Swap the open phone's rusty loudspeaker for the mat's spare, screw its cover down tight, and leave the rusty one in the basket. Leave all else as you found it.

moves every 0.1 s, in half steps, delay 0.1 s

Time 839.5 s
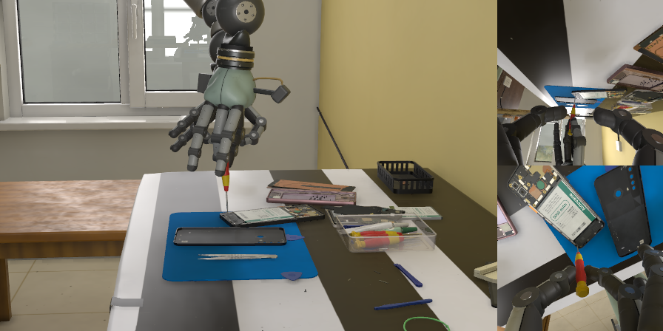C513 R490568537489599497456493410005t500488644i523578645m500511646r477578645e511467474 L492571578503571429600500504029t500524629i523398629m500477631r477397629e438466653

R498504499501618498500
R499504497501616498500
R499504497503616499500
R500506496501618498500
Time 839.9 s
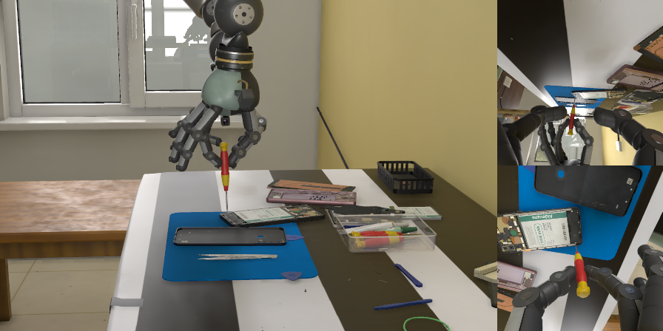C513 R490568538492599508401493486005t500488644i523578645m500511646r477578645e512474464 L492571579503571429600500504029t500524629i523398629m500477631r477397629e438466653

R499506497500618500500e495534481
R499504497500616500500e496520494
R499504497501614498500e498504504
R499504497501612498500
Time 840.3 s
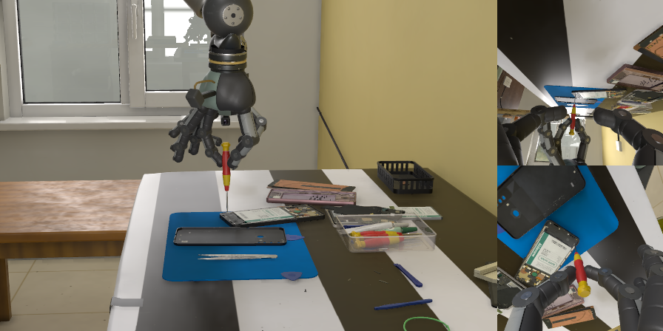C513 R491568538499599511418493557005t500488644i523578645m500511646r477578645e512478462 L492571578503571429600500504029t500524629i523398629m500477631r477397629e438466653

R500504496501610498500e498496519
R500504496503608499500e499484528
R500504496503608499500e500468537
R500504496500610500500e498460545
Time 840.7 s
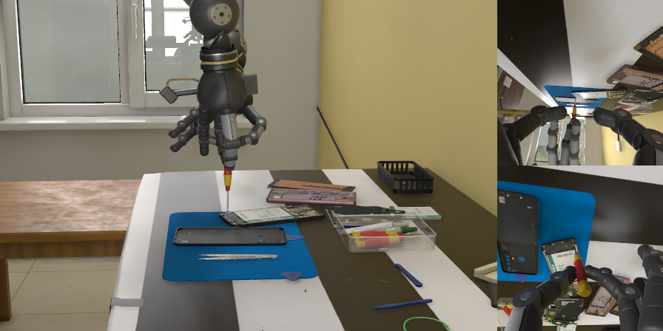C513 R491568538508599509485492599005t500488644i523578645m500511646r477578645e511476466 L492571579503571429600500504029t500524629i523398629m500477631r477397629e438466653

R499500497500582500500e498468536
R499494497500538500500
R500492496500480500500
R499492497500426500500
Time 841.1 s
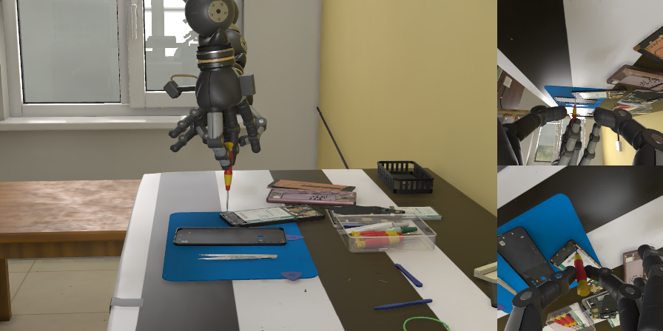C513 R491567537511599504529493595005t500488644i523578645m500511646r477578645e511470472 L492571579503571429600500504029t500524629i523398629m500477631r477397629e438466653

R499494497500394500500
R498496499499388502500e508466482
R496498498499386502500
R496498498501386503500
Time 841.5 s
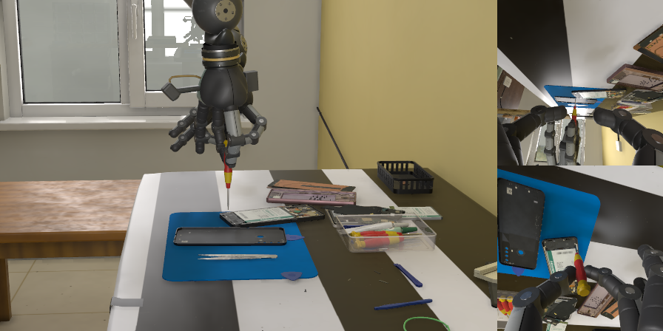C513 R491566537505599511454493589005t500488644i523578645m500511646r477578645e513464468 L492571578503571429600500504029t500524629i523398629m500477631r477397629e438466653

R498498499501386503500
R498498499500384500500e498464514
R498498499500384500500
R499498497499386502500
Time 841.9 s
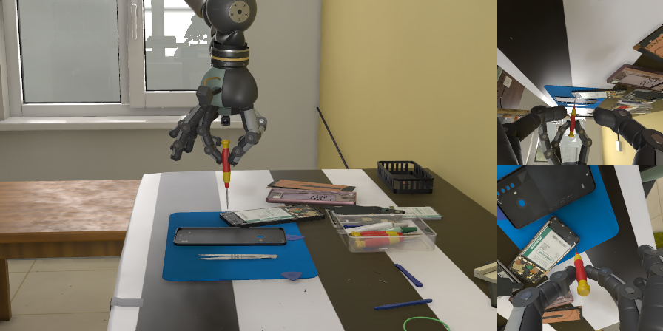C513 R491566538493599510401492513005t500488644i523578645m500511646r477578645e513456469 L492571578503571429600500504029t500524629i523398629m500477631r477397629e438466653

R499498497499386502500e487464540
R499498497500386500500
R499498497500384500500e485480541
R497498497500386500500e488504532
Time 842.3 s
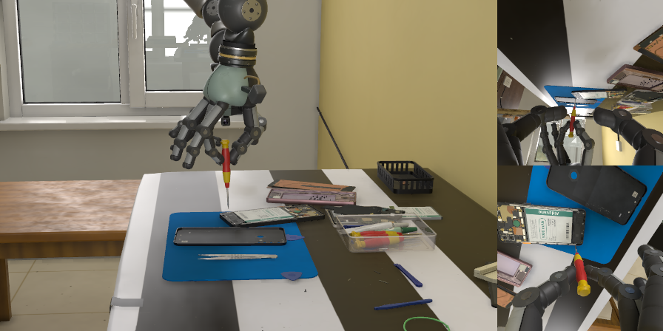C513 R491566537488599502420492441005t500488644i523578645m500511646r477578645e511449476 L492571579503571429600500504029t500524629i523398629m500477631r477397629e438466653

R497498497499388502500e494516524
R496498498499386502500e494522524
R498500499500386500500e491518527
R499498497500386500500e489512526
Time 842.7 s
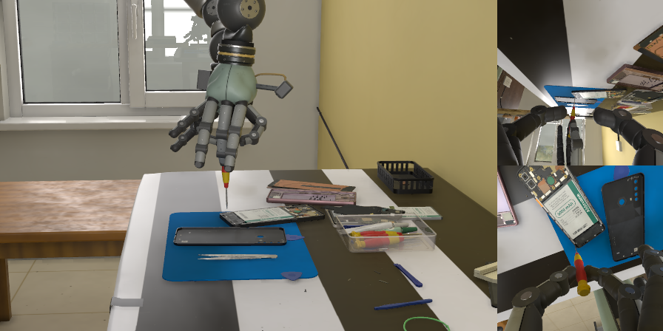C513 R490566537490599493491492401005t500488644i523578645m500511646r477578645e509452481 L492571578503571429600500504029t500524629i523398629m500477631r477397629e438466653

R497498497498384499500e493514521
R497498497498384499500e491506522
R499498497499386502500e489496521
R499498497499386502500e496498509
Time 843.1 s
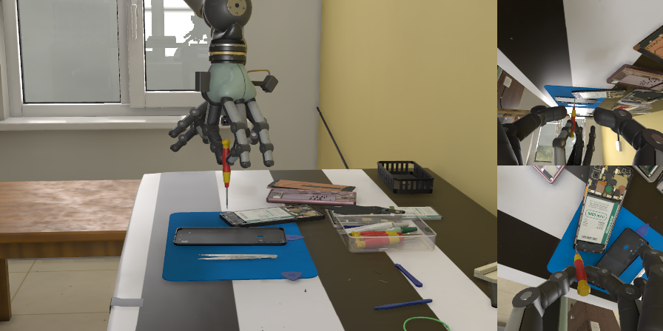C513 R491566537500599487570491429005t500488644i523578645m500511646r477578645e507453486 L492571579503571429600500504029t500524629i523398629m500477631r477397629e438466653

R498498499500386500500e498502504
R499498497500386500500e501500498
R499500497498416499500
R499498497500460500500
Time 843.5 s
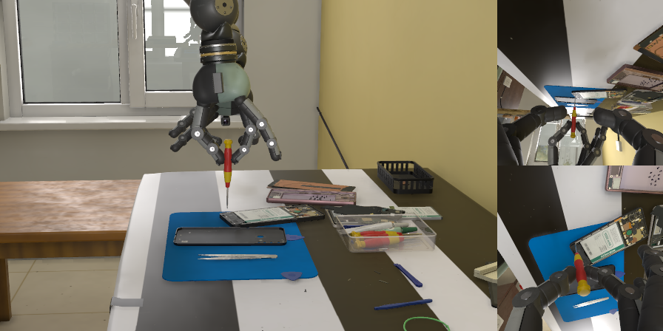C513 R491566536509599491600491504005t500488644i523578645m500511646r477578645e507453487 L492571579503571429600500504029t500524629i523398629m500477631r477397629e438466653

hold
R499498497500500500500
hold
R499502497
R500506496
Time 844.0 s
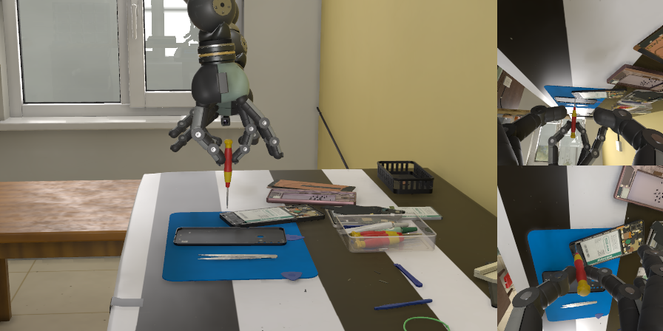C513 R491566537510599492599491513005t500488644i523578645m500511646r477578645e507452487 L492571579503571429600500504029t500524629i523398629m500477631r477397629e438466653

R500508496
R500508496
R499506497
hold
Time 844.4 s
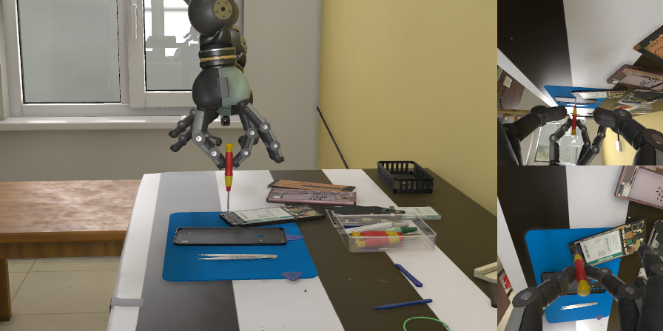C513 R491568536510599492599491513005t500488644i523578645m500511646r477578645e507453487 L492571579503571429600500504029t500524629i523398629m500477631r477397629e438466653

hold
R496504498500546500500
R496504500501594498500
R496502500503612499500
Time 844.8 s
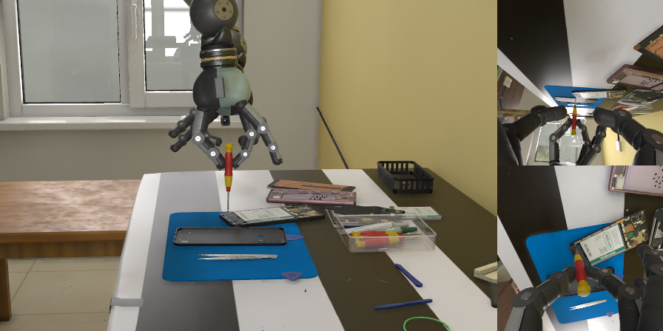C513 R491568536508599490599491490005t500488644i523578645m500511646r477578645e507454487 L492571579503571429600500504029t500524629i523398629m500477631r477397629e438466653

R496504500503616499500
R496504498500616500500e504528485
R496504498500618500500e505520483
R498504499501616498500e507508479
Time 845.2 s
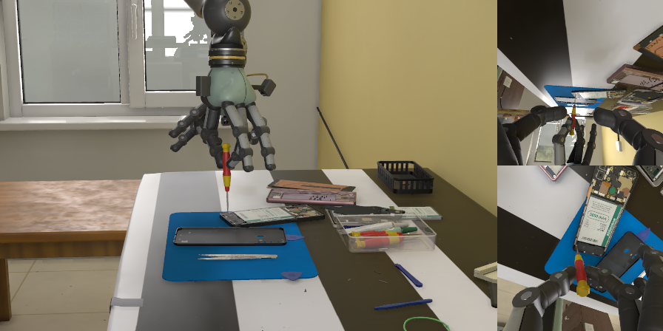C513 R491568536498599487558491419005t500488644i523578645m500511646r477578645e508461484 L492571578503571429600500504029t500524629i523398629m500477631r477397629e438466653

R498504499501616498500
R498504499502614501500e511520463
R499504497502616501500e511514463
R499504497501616498500
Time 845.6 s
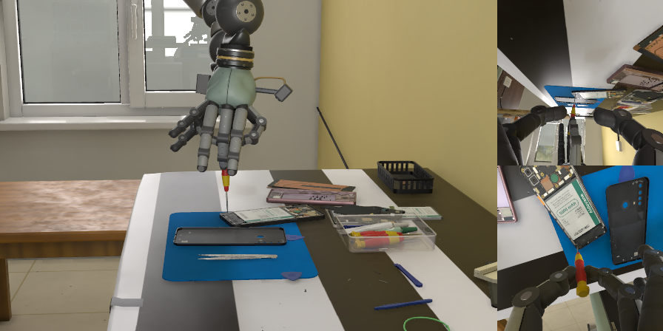C513 R490568537489599494477491403005t500488644i523578645m500511646r477578645e510464478 L492571579503571429600500504029t500524629i523398629m500477631r477397629e438466653

R498504499501616498500
R498504499502616501500t500518491m500471484
R497504497502618501500
R497504497501616498500
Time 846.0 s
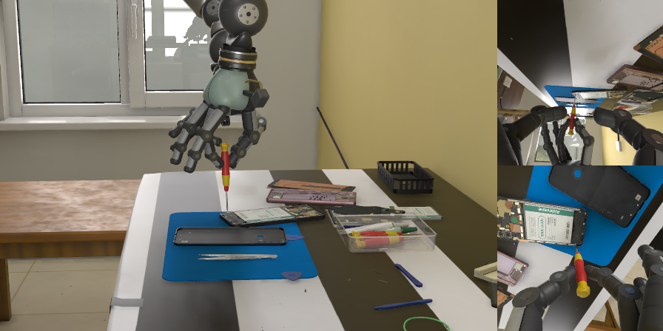C513 R491568537488599504411491455005t500488644i523578645m500511646r477578645e512471468 L492571579503571429600500504029t500524629i523398629m500477631r477397629e438466653

R499504497501616498500e498526473
R499504497500614500500e501506483
R499504497500612500500
R499504497501612498500e495524496
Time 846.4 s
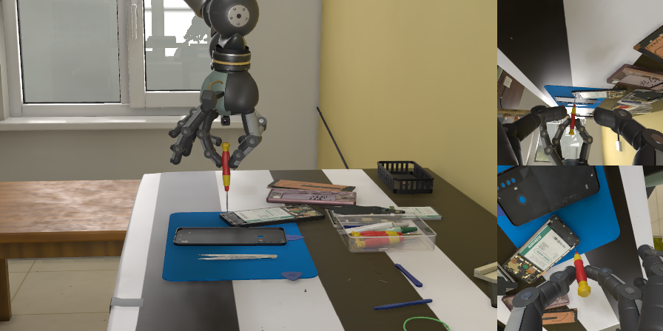C513 R491568537495599512407491536005t500488644i523578645m500511646r477578645e512475462 L492571578503571429600500504029t500524629i523398629m500477631r477397629e438466653

R499504497501614498500
R497504497503612499500e496508514
R497504497503608499500e499492523
R499504497500604500500e500476535
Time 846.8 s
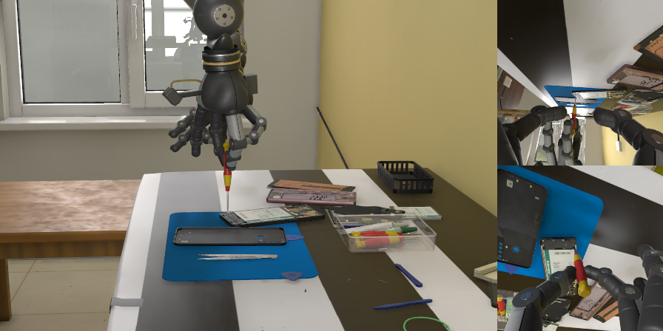C513 R491568537507599511474491596005t500488644i523578645m500511646r477578645e511478464 L492571578503571429600500504029t500524629i523398629m500477631r477397629e438466653

R499504497500606500500e500460546
R500500496500584500500e499462539
R497494497500542500500
R497492497500486500500
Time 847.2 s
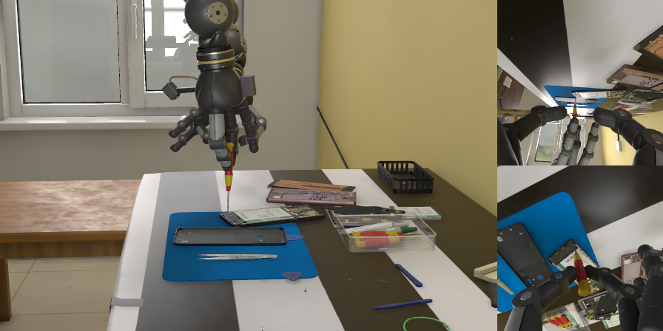C513 R491567537511599505529492595005t500488644i523578645m500511646r477578645e511471471 L492571579503571429600500504029t500524629i523398629m500477631r477397629e438466653

R499490497500430500500
R499492497500396500500e510468476
R498496499502386501500m500470483e509464478
R498498499499386502500
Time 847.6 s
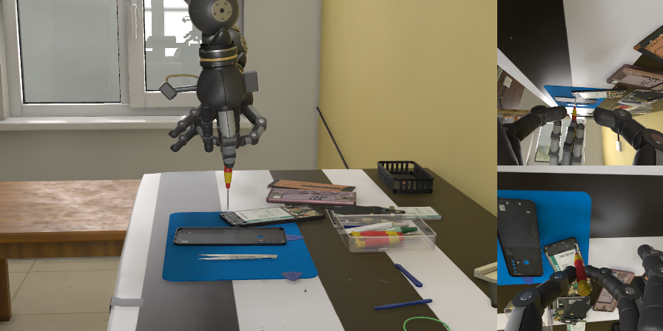C513 R491566537507599511474491596005t500488644i523578645m500511646r477578645e512467468 L492571578503571429600500504029t500524629i523398629m500477631r477397629e438466653

R498498499499386502500
R500498500499386502500
R498500499499386502500e499464513 Le501500498
R498498499500386500500
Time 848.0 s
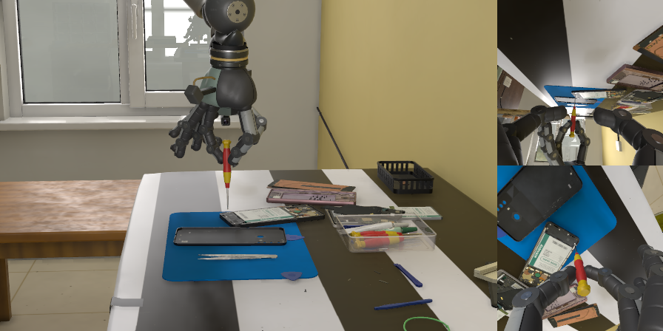C513 R491566537496599512410491544005t500488644i523578645m500511646r477578645e513461466 L492571579503571429600500504029t500524629i523398629m500477631r477397629e438466653

R498498499500386500500
R498498499499386502500e489462541
R498496499499386502500
R499498497499386502500e486478544
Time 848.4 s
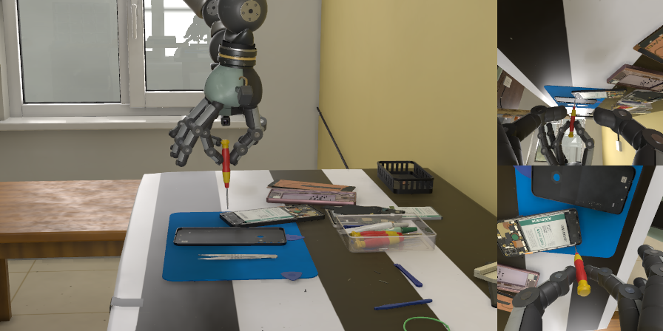C513 R491566537487599503413491451005t500488644i523578645m500511646r477578645e511450475 L492571579503571429600500504029t500524629i523398629m500477631r477397629e438466653

R497498497500386500500e486500538
R497498497500384500500e488516532
R496498498499386502500e489522530
R496500498499386502500e490518528
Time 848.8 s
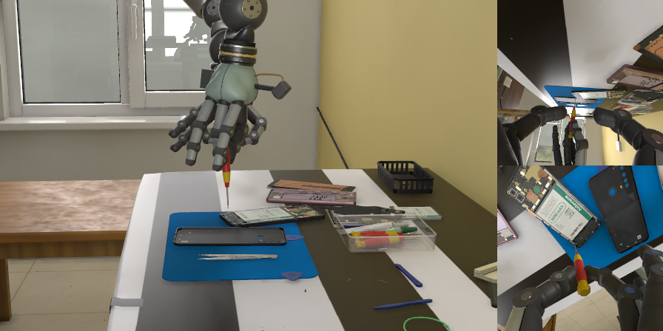C513 R491566537489599492480490402005t500488644i523578645m500511646r477578645e509452482 L492571578503571429600500504029t500524629i523398629m500477631r477397629e438466653

R496500498500384500500e492516525
R499498497500384500500e489502526
R499498497498386499500e490502524
R500498496498386499500e489498521
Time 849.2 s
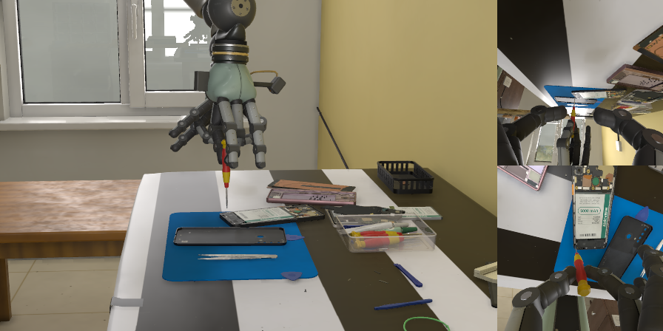C513 R491566537497599487553491415005t500488644i523578645m500511646r477578645e507453486 L492571579503571429600500504029t500524629i523398629m500477631r477397629e438466653

R497498497499386502500e492494514
R499498497500386500500e498496504 Le504498500
R499498497500386500500e502506494
R500498496498412499500e507506490
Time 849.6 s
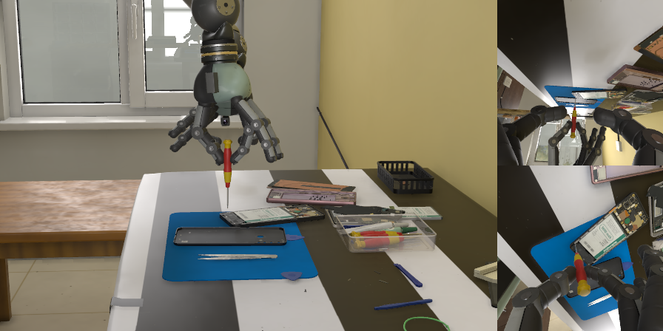C513 R491566537508599489598490485005t500488644i523578645m500511646r477578645e506452488 L492571579503571429600500504029t500524629i523398629m500477631r477397629e438466653

R497498497500458500500
R498498499500488500500
hold
hold
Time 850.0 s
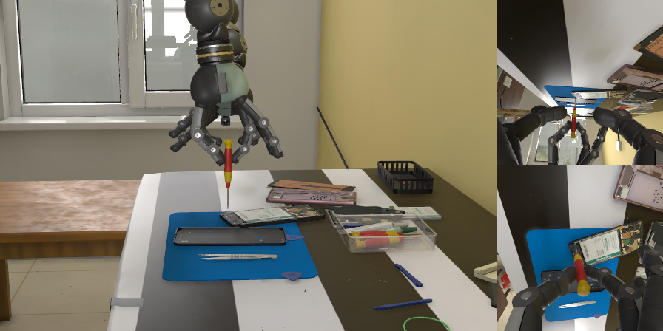C513 R491566536511599492598490515005t500488644i523578645m500511646r477578645e507453487 L492571578503571429600500504029t500524629i523398629m500477631r477397629e439465653

R497504497
R498508495
R500510496
R499508497
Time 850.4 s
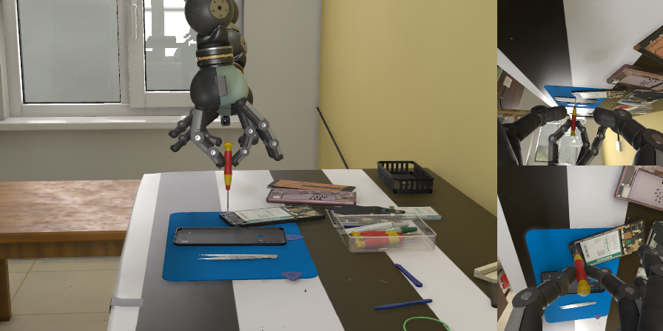C513 R491567536511599492598490514005t500488644i523578645m500511646r477578645e507454487 L492571578503571429600500504029t500524629i523398629m500477631r477397629e439465653

hold
hold
hold
R498496499
R498492499
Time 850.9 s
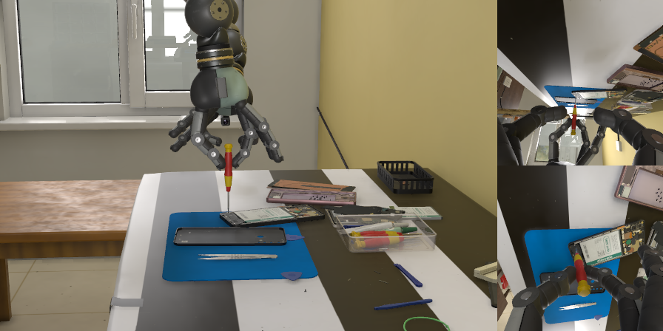C513 R491568536512599492598490514005t500488644i523578645m500511646r477578645e507454487 L492571579503571429600500504029t500524629i523398629m500477631r477397629e439465653

R498492499
hold
hold
hold
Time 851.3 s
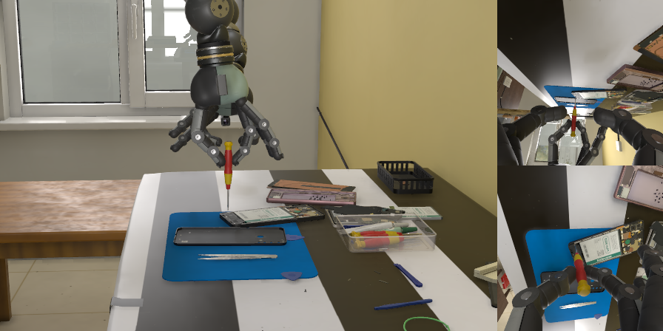C513 R491567536511599492598490514005t500488644i523578645m500511646r477578645e507453487 L492571579503571429600500504029t500524629i523398629m500477631r477397629e439465653

hold
hold
R500500496
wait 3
R496500498
R496502500
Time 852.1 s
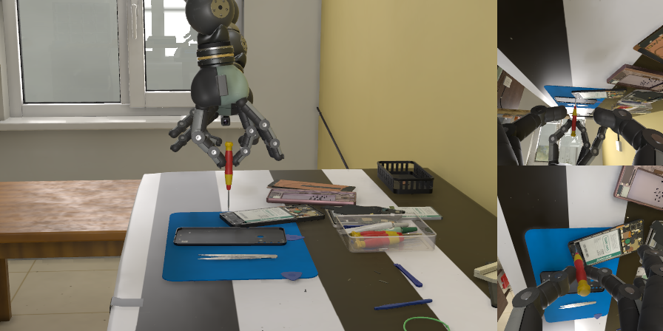C513 R491567536511599492598490514005t500488644i523578645m500511646r477578645e507453487 L492571579503571429600500504029t500524629i523398629m500477631r477397629e439465653

R496504500
R498506499
R499504497
hold
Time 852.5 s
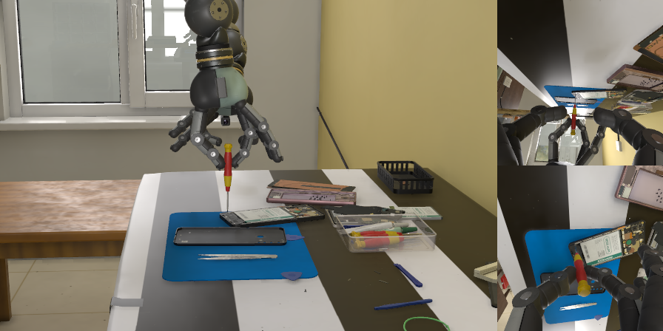C513 R491568536512599492598490514005t500488644i523578645m500511646r477578645e507454487 L492571579503571429600500504029t500524629i523398629m500477631r477397629e439465653

hold
hold
R498504499502548501500
R498504499502596501500
R496504498500614500500
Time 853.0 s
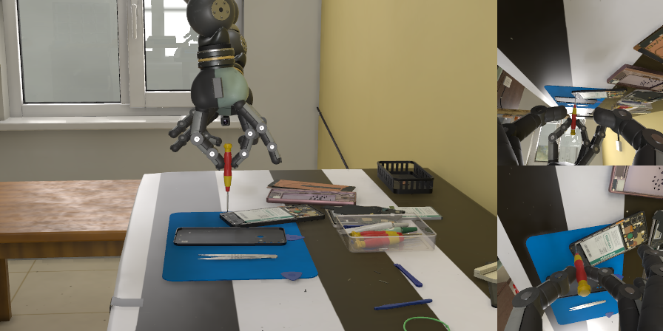C513 R491568536509599490599490490005t500488644i523578645m500511646r477578645e507455487 L492571579503571429600500504029t500524629i523398629m500477631r477397629e439465653

R496504500500616500500
R498504499501618498500e503522493
R499504497501616498500e505504489
R498504499501616498500e507508479
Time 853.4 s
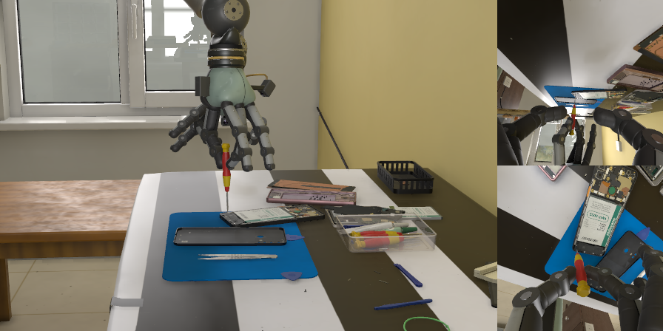C513 R491568537498599486557490419005t500488644i523578645m500511646r477578645e508462485 L492571579503571429600500504029t500524629i523398629m500477631r477397629e438466653

R498504499502616501500e511518474
R499504497502618501500e512514466
R499504497503618499500
R499504497501616498500e511524459
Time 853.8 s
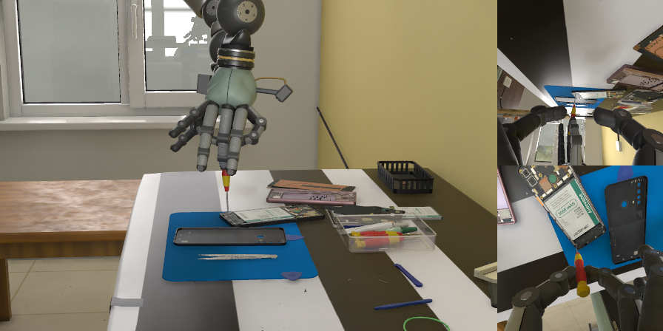C513 R490568537488599494465491407005t500488644i523578645m500511646r477578645e511465476 L492571579503571429600500504029t500524629i523398629m500477631r477397629e438466653

R500504496500616500500e510520456
R499504497502618501500
R499506497503616499500
R498504495500616500500e501538461
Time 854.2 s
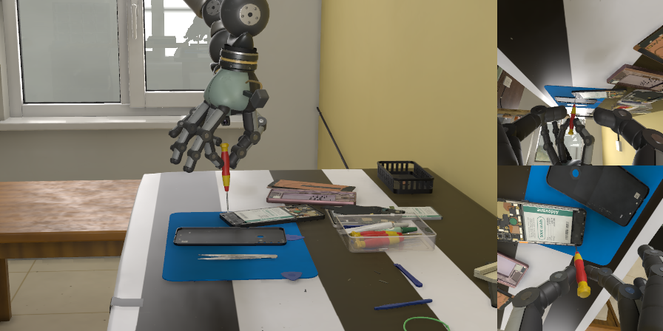C513 R491568538487599505410490457005t500488644i523578645m500511646r477578645e512469468 L492571579503571429600500504029t500524629i523398629m500477631r477397629e438466653

R498504495500616500500
R497506497501618498500
R497504497501616498500
R497504497502616501500
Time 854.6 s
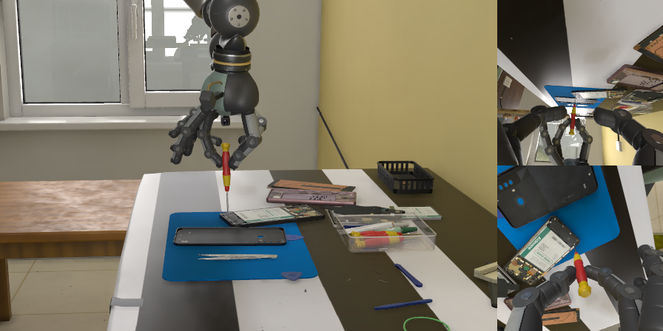C513 R491568537495599513409491541005t500488644i523578645m500511646r477578645e512476461 L492571579503571429600500504029t500524629i523398629m500477631r477397629e438466653

R498506495502616501500
R498504495500614500500e493514517
R497504497501608498500t500517492m500469482e499486532
R498504499501606498500e502470540
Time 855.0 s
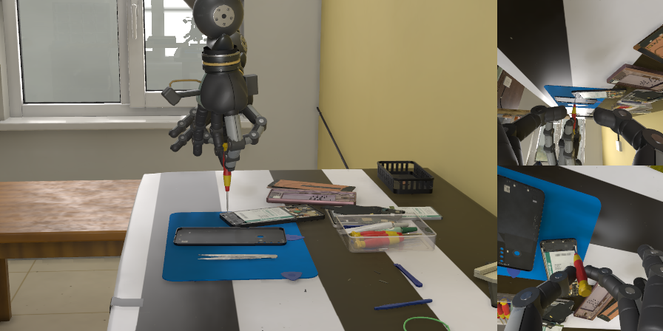C513 R491568537506599512469490595005t500488644i523578645m500511646r477578645e511482461 L492571578503571429600500504029t500524629i523398629m500477631r477397629e438466653

R497504497500606500500e503454549
R498500495500578500500e501460539
R500494496500538500500
R499492497500480500500
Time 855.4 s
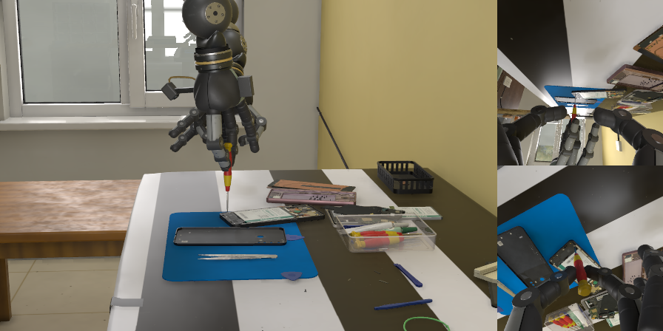C513 R491568537512599506533491594006t500488644i523578645m500511646r477578645e511473470 L492571579503571429600500504029t500524629i523398629m500477631r477397629e438466653

R499492497500426500500e510472481
R499494497500394500500
R499496497499386502500
R501496498499382502500
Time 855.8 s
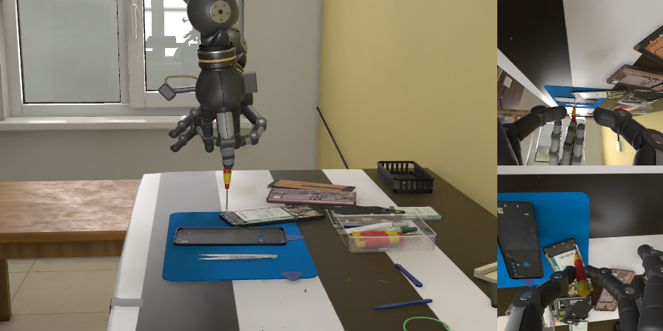C513 R491567537507599512476490597006t500488644i523578645m500511646r477578645e512469467 L492571578503571429600500504029t500524629i523398629m500477631r477397629e438466653

R500498500499384502500e505470489
R500498500500384500500
R497498501500384500500e499464517
R498500499499384502500
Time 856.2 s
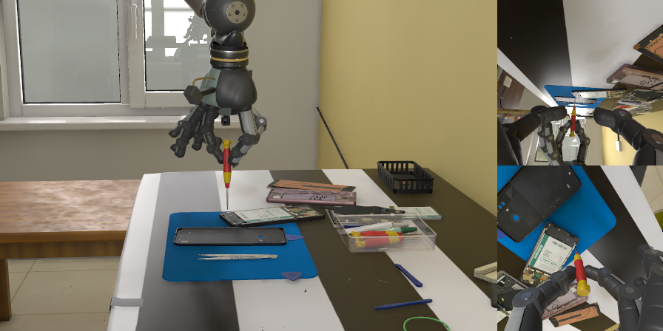C513 R491566537494599512407490535006t500488644i523578645m500511646r477578645e513461466 L492571578503571429600500504029t500524629i523398629m500477631r477397629e438466653

R498498499499384502500
R498498499499384502500e488458547
R498498499499384502500
R498498499500384500500
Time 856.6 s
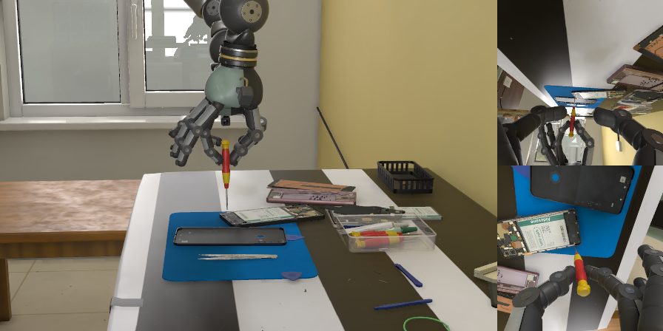C513 R491566537487599504409490461006t500488644i523578645m500511646r477578645e512454472 L492571579503571429600500504029t500524629i523398629m500477631r477397629e438466653

R496498498500384500500e487494540
R496498498500384500500e492518529
R496498498499386502500e489522530
R499498497499386502500e490518528
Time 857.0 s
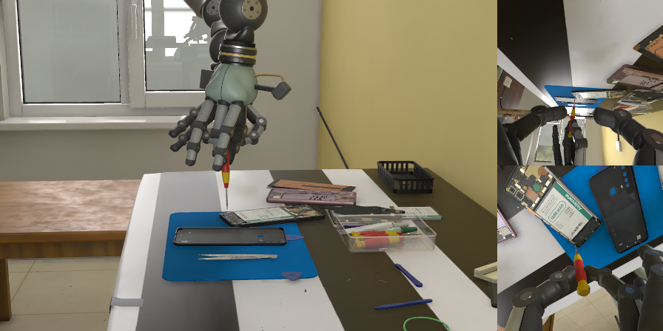C513 R491566537489599492481490402006t500488644i523578645m500511646r477578645e509453482 L492571578503571429600500504029t500524629i523398629m500477631r477397629e438466653

R496498498499384502500e487508531
R496498498500384500500e488502528
R497500497498386499500e490502524
R497498497498386499500e492498518
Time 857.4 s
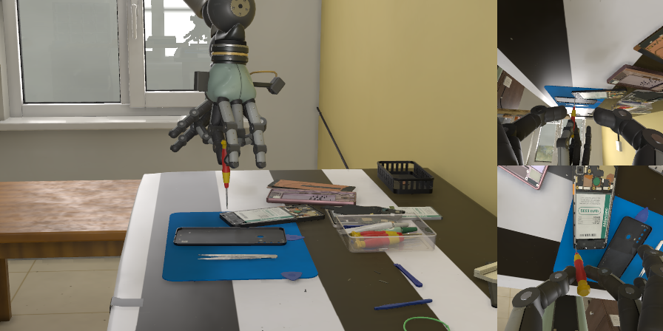C513 R490566537497599486553490416006t500488644i523578645m500511646r477578645e507454487 L492571579503571429600500504029t500524629i523398629m500477631r477397629e438466653

R499498497500382500500e492492514
R500498496500386500500e500496500
R498498495500386500500e502494494
R497498497500414500500
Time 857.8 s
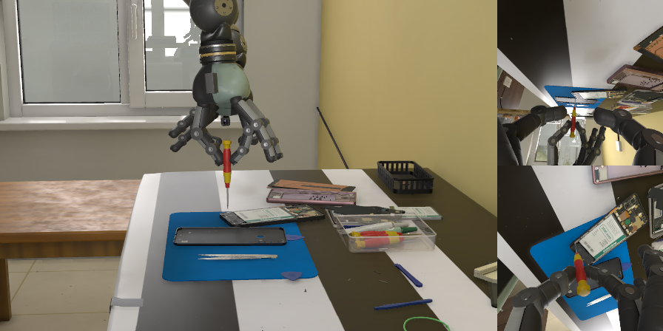C513 R491566537509599489599489487006t500488644i523578645m500511646r477578645e506453489 L492571579503571429600500504029t500524629i523398629m500477631r477397629e438466653

R499500497500462500500
hold
R498498499500500500500
hold
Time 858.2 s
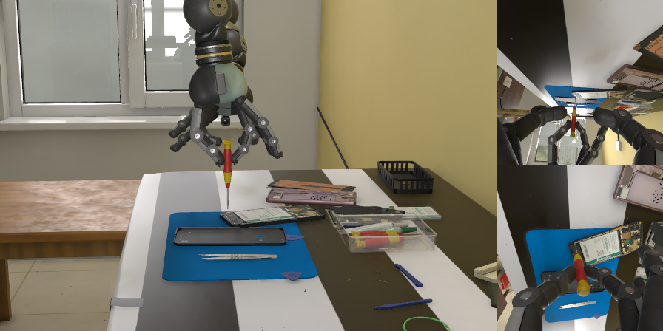C513 R491566536512599492598489515006t500488644i523578645m500511646r477578645e506451488 L492571579503571429600500504029t500524629i523398629m500477631r477397629e438466653

R499502497
R498506495e505516493
R498508495e507526490
R500508496500500500500e502526494
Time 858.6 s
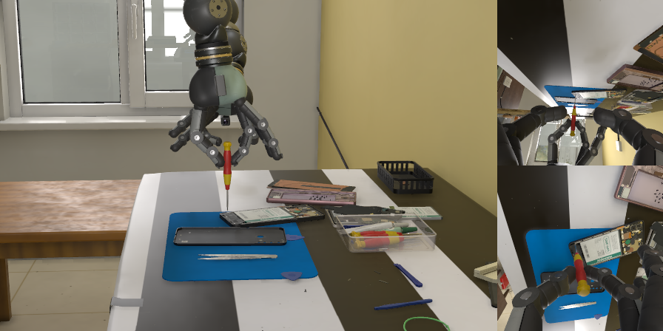C513 R491567536512599492598489515006t500488644i523578645m500511646r477578645e506452488 L492571579503571429600500504029t500524629i523398629m500477631r477397629e438465653

R499506497e501518498
Re500508500
hold
hold
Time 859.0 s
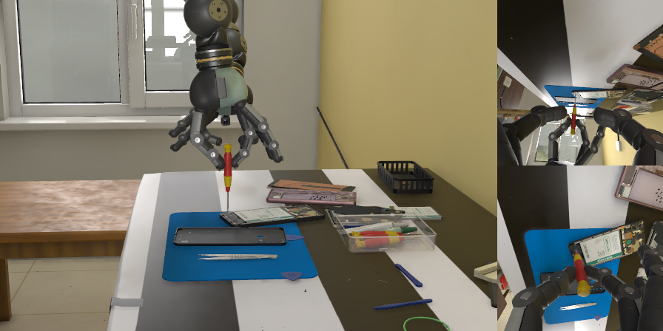C513 R491568536512599492598489515005t500488644i523578645m500511646r477578645e507455486 L492571579503571429600500504029t500524629i523398629m500477631r477397629e438466653

R498504499500508500500
R496504498500548500500
R496502500500592500500
R496502500501614498500
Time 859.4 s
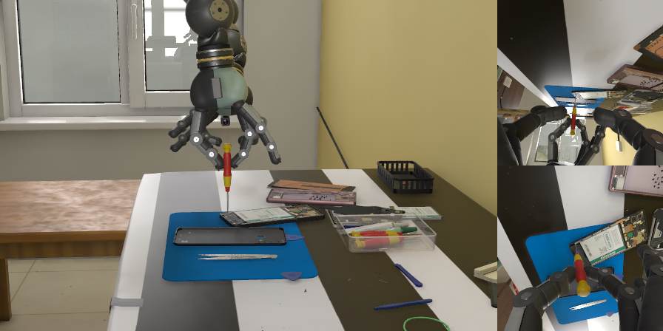C513 R491568536510599489599489491005t500488644i523578645m500511646r477578645e507457486 L492571578503571429600500504029t500524629i523398629m500477631r477397629e438466653

R496504498501618498500e501526492
R498504499503618499500e503508493
R500502500503620499500e505500487
R500504500500618500500e506506481
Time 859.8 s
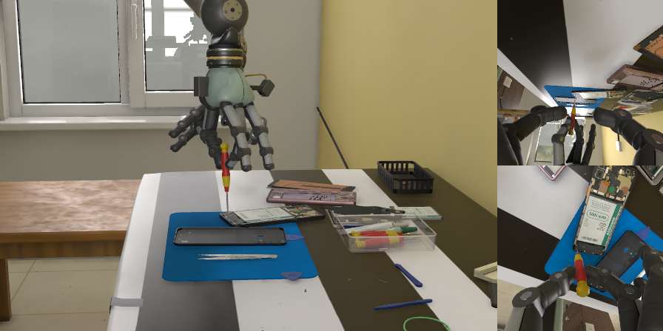C513 R490568537498599486556490418005t500488644i523578645m500511646r477578645e507461485 L492571579503571429600500504029t500524629i523398629m500477631r477397629e438466653

R500504500500618500500e509516473
R498504499500618500500
R499504497501620498500e513520460
R501504498501618498500e512514457
